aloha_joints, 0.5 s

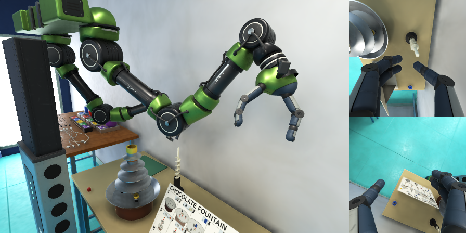R joints 75 52 93 -19 -108 147, 139 -827 668, -52 -4 -85, -38 90 19, 97, tips 0 -58 146, 12 56 147, -12 56 147. L joints -52 29 82 -20 -75 -143, 485 -247 372, -2 -7 -100, 96 -27 0, 23, tips 0 20 145, 12 -20 146, -12 -20 146. Torso joints 800. Base. Camera -315 -952 810, 72 63 -28, 66 -75 2
[-0.902, 0.500, 1.430, -0.351, -1.317, -2.502, 0.18, 0.000, 0.020, 0.145, 0.012, -0.020, 0.146, -0.012, -0.020, 0.146, 1.303, 0.899, 1.620, -0.330, -1.879, 2.571, 0.77, 0.000, -0.058, 0.146, 0.012, 0.056, 0.147, -0.012, 0.056, 0.147, 0.800, 0.000, 0.000, 0.000]

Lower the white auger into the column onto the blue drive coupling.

[-0.900, 0.576, 1.213, -0.419, -1.225, -2.474, 0.20, 0.000, 0.022, 0.145, 0.012, -0.021, 0.146, -0.012, -0.021, 0.146, 1.304, 0.899, 1.621, -0.330, -1.881, 2.570, 0.77, 0.000, -0.059, 0.146, 0.012, 0.057, 0.147, -0.012, 0.057, 0.147, 0.800, 0.000, 0.000, 0.000]
